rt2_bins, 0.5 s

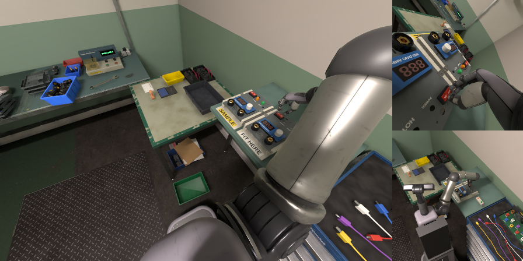R 317 -564 80, 1 -1 -100, 100 7 1, 8, tips 13 29 103, 20 47 106, 6 50 105, -9 34 52. Base. Head -26 54. Camera 116 -34 504, 53 -26 -81, -44 -90 0

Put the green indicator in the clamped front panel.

0 42 125 145 127 128 225 167 128 126 128 127 130 128 128 130 128 128 128 129 128 128 128 128 128
